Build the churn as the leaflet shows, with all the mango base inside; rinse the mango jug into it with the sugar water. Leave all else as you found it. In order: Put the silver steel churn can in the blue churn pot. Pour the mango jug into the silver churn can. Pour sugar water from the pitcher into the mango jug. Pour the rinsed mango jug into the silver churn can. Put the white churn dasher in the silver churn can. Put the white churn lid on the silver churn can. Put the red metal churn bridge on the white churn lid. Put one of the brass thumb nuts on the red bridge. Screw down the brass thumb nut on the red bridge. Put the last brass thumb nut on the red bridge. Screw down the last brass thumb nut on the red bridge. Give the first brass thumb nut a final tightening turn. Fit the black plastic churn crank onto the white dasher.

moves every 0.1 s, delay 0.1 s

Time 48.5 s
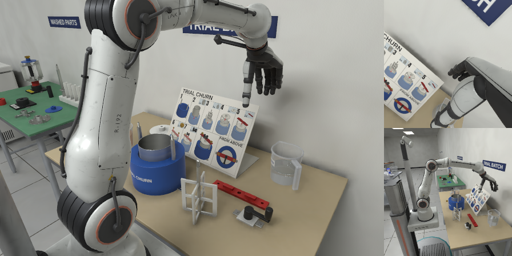C526 R560581471499600500557501582136t521486676i530647677m505647678r482647672l461646646e476510366

R547507483499513499500
R544514483499515498500
R534524487500517498500
R523531491500518498500
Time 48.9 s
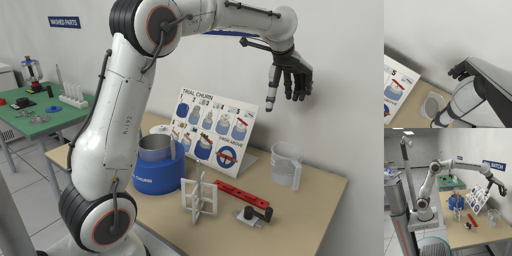C526 R580586463499600499573501568136t521486676i530647677m505647678r482647672l461646646e484513369

R513538495500517498500
R505542498500517498500
R500544499500517498500
R498544500500517498500
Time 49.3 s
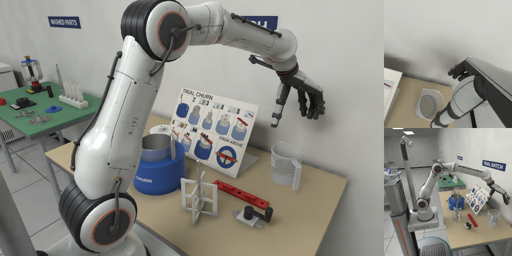C526 R586603461499600500589500546136t521486676i530647677m505647678r482647672l461646646e486515373

R498543501499516499500
R498538501499514499500
R498524501500508499500
R498508500500503499500
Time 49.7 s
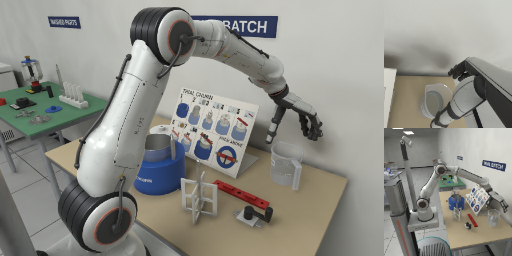C526 R586621461500600500597500524136t521486676i530647677m505647678r482647672l461646646e488519379

hold
R498500500
R499501500500499500500
R498510499500494500500
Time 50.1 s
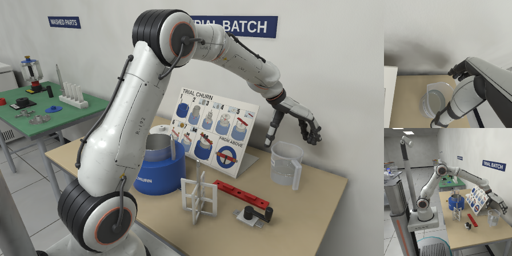C526 R586622461501600500597499523136t521486676i530647677m505647678r482647672l461646646e488519379

R496521498500489501500
R496530498500488501500
R497532498500490500500
R498529498501494500500
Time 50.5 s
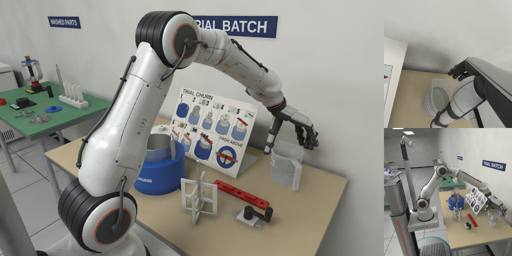C526 R584632461500600499593500538136t521486676i530647677m505647678r482647672l461646646e491521380

R498523499
R499512500
hold
hold
